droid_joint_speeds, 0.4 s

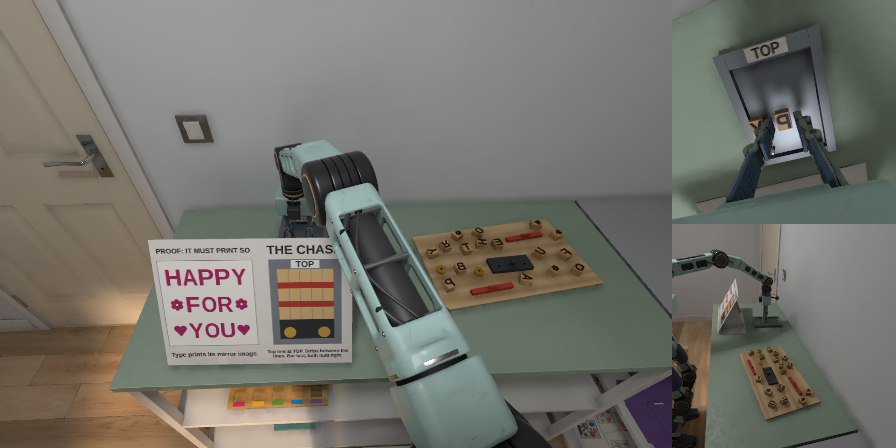R joints -20 73 -1 48 1 60 22, 662 219 844, -1 0 -100, -6 -100 0, 36. Torso joints 429. Base. Camera 1 133 1568, 71 -2 -71, -3 -100 0

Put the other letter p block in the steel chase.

[0.00, -0.03, 0.00, 0.02, 0.00, 0.01, 0.00, 0.80, 0.000, 0.000, 0.000, 0.000]
